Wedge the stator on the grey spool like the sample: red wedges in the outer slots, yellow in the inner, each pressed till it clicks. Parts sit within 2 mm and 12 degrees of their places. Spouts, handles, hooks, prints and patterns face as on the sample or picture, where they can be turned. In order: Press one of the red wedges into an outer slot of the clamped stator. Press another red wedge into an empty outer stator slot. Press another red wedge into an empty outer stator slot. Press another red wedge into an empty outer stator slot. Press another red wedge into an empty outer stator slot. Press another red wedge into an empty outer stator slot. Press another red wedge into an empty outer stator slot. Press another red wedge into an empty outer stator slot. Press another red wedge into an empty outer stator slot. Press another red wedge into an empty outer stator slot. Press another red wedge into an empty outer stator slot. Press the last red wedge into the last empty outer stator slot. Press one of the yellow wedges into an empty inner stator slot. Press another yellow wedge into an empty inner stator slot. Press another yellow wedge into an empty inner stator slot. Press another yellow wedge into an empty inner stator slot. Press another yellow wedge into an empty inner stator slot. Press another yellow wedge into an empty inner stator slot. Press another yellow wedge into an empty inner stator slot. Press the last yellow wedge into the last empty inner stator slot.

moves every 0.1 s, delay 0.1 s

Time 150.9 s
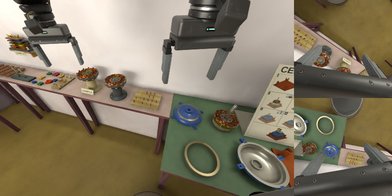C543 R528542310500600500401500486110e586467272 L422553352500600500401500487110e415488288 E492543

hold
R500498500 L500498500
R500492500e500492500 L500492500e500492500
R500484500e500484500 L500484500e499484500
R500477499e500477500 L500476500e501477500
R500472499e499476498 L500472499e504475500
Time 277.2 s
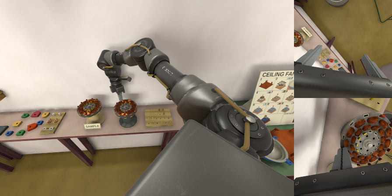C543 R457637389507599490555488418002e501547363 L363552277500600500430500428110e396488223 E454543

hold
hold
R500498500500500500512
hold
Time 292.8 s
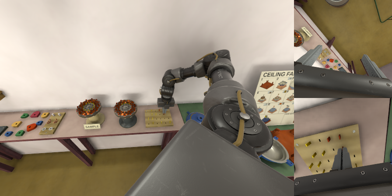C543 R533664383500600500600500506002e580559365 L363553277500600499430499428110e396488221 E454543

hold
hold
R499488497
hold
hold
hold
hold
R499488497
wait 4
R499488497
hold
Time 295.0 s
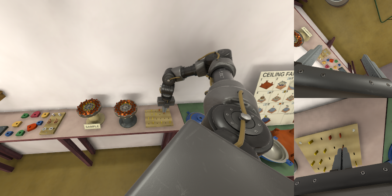C543 R533661384500600500600500506002e581558366 L363553277500600500430500428110e396488222 E454543

hold
hold
hold
hold
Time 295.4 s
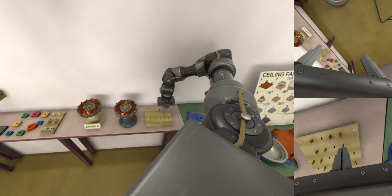C543 R533661384500600500600500506002e581558365 L363553277500600500430500428110e396488222 E454543

hold
hold
hold
R500497500
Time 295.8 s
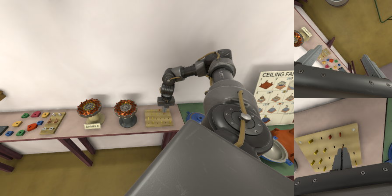C543 R533661384500600500600500506002e581558366 L363553277500600500430500428110e396488222 E454543

R500492500
R498484500500501500500
R496477500500502500500
R490470500500507500500
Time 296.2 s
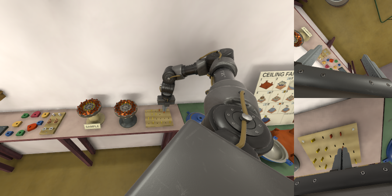C543 R532654384500600500600500504002e582556365 L363553277500600500430500428110e396488222 E454543

R486467501500512500500
R480466502500517500500
R477469503500520500500e485486506
R473471503500521499500
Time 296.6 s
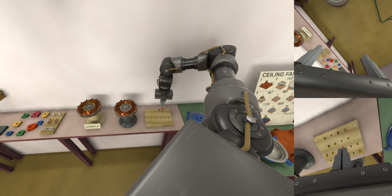C543 R525643385499600500599501484002e579552366 L363553277500600500430500428110e396488222 E454543

R471473503499521499500e473483509
R469475503499520500500e471482508
R467477504500521500500e471481507
R466480504500521500500e468480506
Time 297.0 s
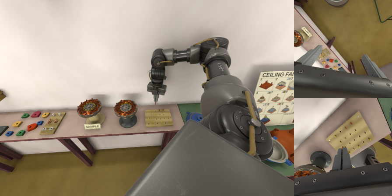C543 R513633386500600500590500457002e568545370 L363553277500600500430500428110e396488222 E454543

R465481504500521500500e466481505
R464483504500520500500e467483504
R463485504500520500500e464485503
R462487504500521500500e462484501
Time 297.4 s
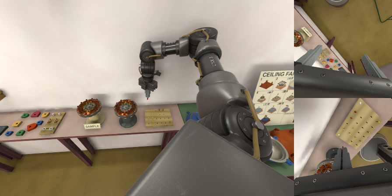C543 R499626388500600500574500433002e554538371 L363552277500600500430500428110e396488223 E454543

R462489504501521500500
R462491504501520500500
R461494504500520500500
R460497505500521501500
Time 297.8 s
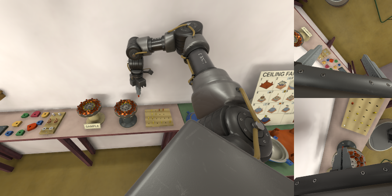C543 R482622390500600500549500413002e539534371 L363552277500600500430500428110e396488223 E454543

R461501504500521501500
R464506504500521500500
R468512504500520500500
R477516503501519500500
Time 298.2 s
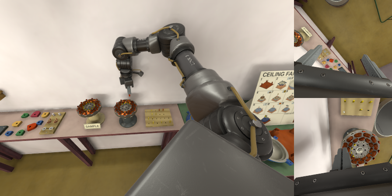C543 R469624391500600500525500403002e523538370 L363552277500600500430500428110e397488223 E454543

R486517501501518500500
R495513500500513500500
R499508500500507501500
hold
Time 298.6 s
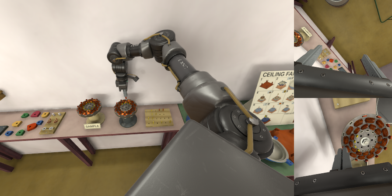C543 R465630392500600500506500400002e519542370 L363552277500600500430500428110e396488223 E454543

R500501500
hold
hold
hold
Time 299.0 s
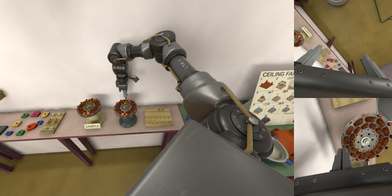C543 R465630392500600500506500400002e520542370 L363552277500600500430500428110e397488223 E454543

R501501500500500500504
R501502500
R501504500499500500500
R501505500
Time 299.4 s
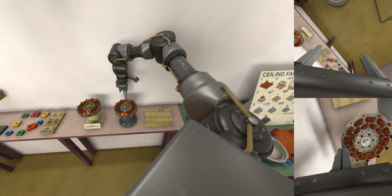C543 R466631392500600500506500400002e519543370 L363552277500600500430500428110e396488223 E454543

R500506499498500499500
R500506500498500499500
R500506500497500500500
R500506500
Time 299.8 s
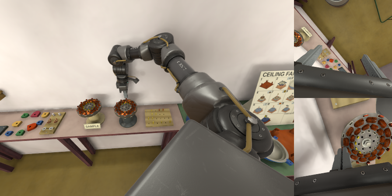C543 R466633392500600497506497400002e518545370 L363552277500600500430500428110e397488223 E454543

R500506499498500500500
R500506499498500500500
R500506500498500500500
R500506500
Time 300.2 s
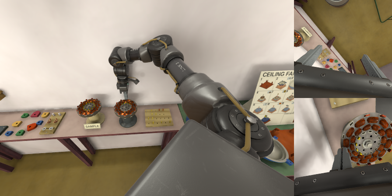C543 R466636392500600494506494400002e517547370 L363552277500600500430500428110e397488223 E454543

R500505500499500500500
R500506499498500500500
R500509500
R500510500
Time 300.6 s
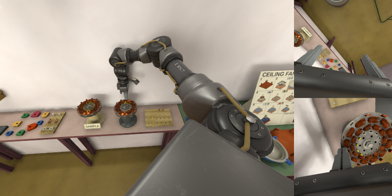C543 R465636392500600493506493400002e516548370 L363552277500600500430500428110e396488223 E454543

R500507500499500499500
R500504500e497497499
R500502500e498496499
R500499500
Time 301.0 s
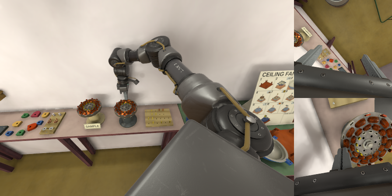C543 R466636392501600492506492401002e515546369 L363553277500600500430500428110e396488223 E454543

hold
R500498500
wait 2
R500498500500500500512
hold
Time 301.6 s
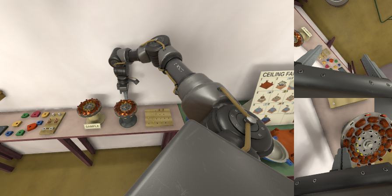C543 R466636392501600492506492401002e516546369 L363552277500600500430500428110e396488222 E454543

hold
hold
hold
R500498500
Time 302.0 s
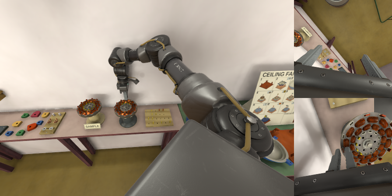C543 R466636392501600492506492401014e515546369 L363552277500600500430500428110e396488223 E454543

R502494500
R506487500500503500500
R512482500500507500500e516487503
R521484500501512499500e524484504
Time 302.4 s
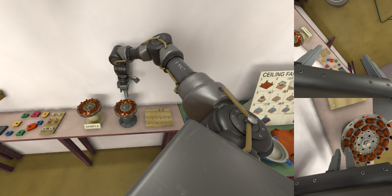C543 R468632392500600492502492400014e519543370 L363553277500600500430500428110e396488223 E454543

R527489500501517499500e529488505
R531497500501519498500
R532501500501520499500
R532504501501520499500
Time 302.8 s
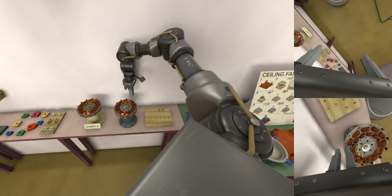C543 R479629392500600493478494403014e531541372 L363553277500600500430500428110e396488223 E454543

R532506501501521499500
R530509500501520498500
R530511500501520498500
R529512500501520499500
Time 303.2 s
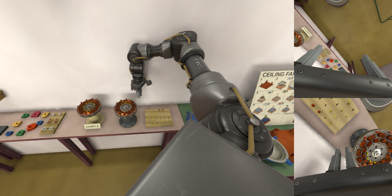C543 R493633392501600495448496415014e544544373 L363553277500600500430500428110e396488223 E454543

R530513500501520499500
R529514501501520499500
R528515501501520499500
R527516500501520500500
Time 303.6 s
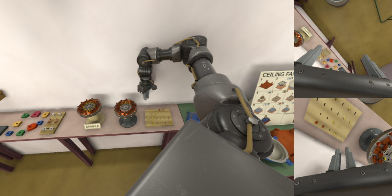C543 R503638392501600496429498430014e555548373 L363552277500600500430500428110e396488222 E454543

R526517500501520500500
R526519500501520500500
R525520501501520499500e519508497
R524521501501520499500e516507497
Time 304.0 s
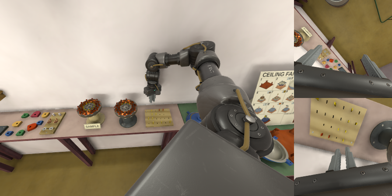C543 R513646393500600498412499452014e564552371 L363552277500600500430500428110e396488223 E454543

R522522501501520500500e516509496
R520524500501520500500e515514496
R518525500501520500500e513516496
R516525500501518500500
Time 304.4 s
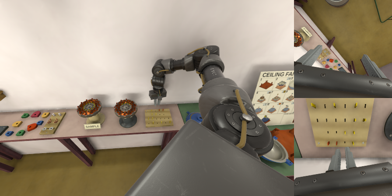C543 R522655393500600499402500478014e569557370 L363553277500600500430500428110e396488223 E454543

R512525501501515500500
R507522500501509500500
R504518500501505500500
R501512499
